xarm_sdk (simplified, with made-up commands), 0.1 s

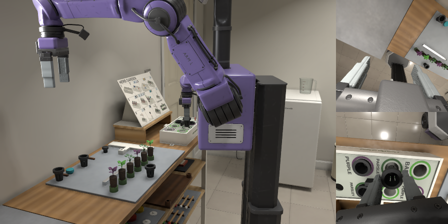R 177 -686 132, 0 0 -100, 5 100 0, 44. L 544 219 484, 0 0 -100, 0 -100 0, 94. Base. Camera 153 1105 613, 7 -97 -24, -100 -7 -1
right.set_servo_cartesian([176.6, -686.2, 132.3, 179.8, -0.3, 177.0])
right.set_gripper_position(399)
left.set_servo_cartesian([543.9, 219.3, 484.3, 180.0, -0.1, 0.0])
left.set_gripper_position(850)
base.move(0.0, 0.0, 0.0)

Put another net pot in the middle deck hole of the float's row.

right.set_servo_cartesian([176.7, -686.4, 126.1, 179.8, -0.2, 177.0])
right.set_gripper_position(356)
left.set_servo_cartesian([544.1, 219.0, 484.3, 180.0, -0.1, 0.0])
